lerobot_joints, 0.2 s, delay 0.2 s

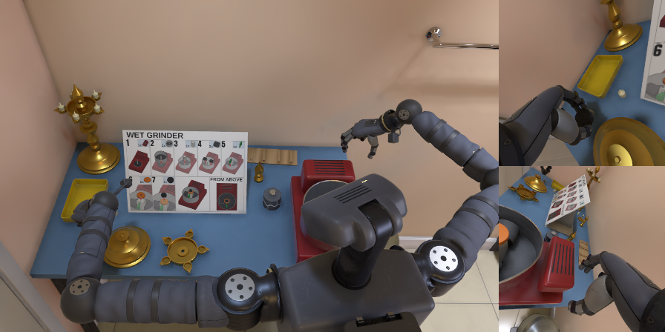R joints 95 59 -87 91 109 -64 -26, 569 -249 232, -1 1 -100, 56 83 0, 66, tips 15 6 124, 24 87 126, 7 88 125, -10 40 66, -21 39 59. L joints 88 84 -100 91 54 -60 69, 510 603 101, 1 1 -100, -67 -75 -1, 32, tips 15 -24 124, 24 -70 125, 6 -72 125, -10 -41 57, -22 -41 51. Torso joints 625. Base. Camera -335 303 1254, 65 -14 -75, -18 -98 3
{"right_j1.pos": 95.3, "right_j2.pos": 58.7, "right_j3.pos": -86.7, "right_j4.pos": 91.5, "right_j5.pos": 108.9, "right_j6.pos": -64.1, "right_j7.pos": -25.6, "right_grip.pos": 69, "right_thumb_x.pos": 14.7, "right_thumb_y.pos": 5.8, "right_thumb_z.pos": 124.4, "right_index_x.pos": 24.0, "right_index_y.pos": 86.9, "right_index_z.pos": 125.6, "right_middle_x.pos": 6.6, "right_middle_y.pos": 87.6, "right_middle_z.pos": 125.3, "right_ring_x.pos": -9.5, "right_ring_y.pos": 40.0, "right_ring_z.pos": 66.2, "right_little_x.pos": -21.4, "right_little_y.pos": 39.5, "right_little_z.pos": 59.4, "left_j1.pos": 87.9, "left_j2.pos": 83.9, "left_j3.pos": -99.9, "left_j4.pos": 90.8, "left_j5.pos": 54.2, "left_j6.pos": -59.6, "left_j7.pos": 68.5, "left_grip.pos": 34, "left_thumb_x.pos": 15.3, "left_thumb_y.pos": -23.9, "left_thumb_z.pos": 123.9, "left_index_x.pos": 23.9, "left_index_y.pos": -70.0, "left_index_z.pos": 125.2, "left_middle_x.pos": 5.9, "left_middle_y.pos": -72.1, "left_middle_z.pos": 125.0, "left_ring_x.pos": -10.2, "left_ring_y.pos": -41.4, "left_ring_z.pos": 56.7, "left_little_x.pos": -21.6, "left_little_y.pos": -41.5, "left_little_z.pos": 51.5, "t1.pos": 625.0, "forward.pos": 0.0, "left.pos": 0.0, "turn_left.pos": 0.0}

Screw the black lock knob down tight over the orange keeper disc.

{"right_j1.pos": 95.2, "right_j2.pos": 58.8, "right_j3.pos": -86.7, "right_j4.pos": 91.5, "right_j5.pos": 108.9, "right_j6.pos": -64.0, "right_j7.pos": -25.6, "right_grip.pos": 70, "right_thumb_x.pos": 14.8, "right_thumb_y.pos": 5.4, "right_thumb_z.pos": 124.4, "right_index_x.pos": 24.0, "right_index_y.pos": 87.1, "right_index_z.pos": 125.6, "right_middle_x.pos": 6.5, "right_middle_y.pos": 88.0, "right_middle_z.pos": 125.3, "right_ring_x.pos": -9.6, "right_ring_y.pos": 39.8, "right_ring_z.pos": 66.0, "right_little_x.pos": -21.3, "right_little_y.pos": 39.5, "right_little_z.pos": 59.5, "left_j1.pos": 90.5, "left_j2.pos": 83.3, "left_j3.pos": -97.3, "left_j4.pos": 106.7, "left_j5.pos": 52.6, "left_j6.pos": -70.3, "left_j7.pos": 74.2, "left_grip.pos": 18, "left_thumb_x.pos": 17.9, "left_thumb_y.pos": -54.7, "left_thumb_z.pos": 112.6, "left_index_x.pos": 21.9, "left_index_y.pos": -53.9, "left_index_z.pos": 120.2, "left_middle_x.pos": 5.7, "left_middle_y.pos": -56.5, "left_middle_z.pos": 119.4, "left_ring_x.pos": -10.4, "left_ring_y.pos": -42.6, "left_ring_z.pos": 55.9, "left_little_x.pos": -21.3, "left_little_y.pos": -41.7, "left_little_z.pos": 50.6, "t1.pos": 625.5, "forward.pos": 0.0, "left.pos": 0.0, "turn_left.pos": 0.0}
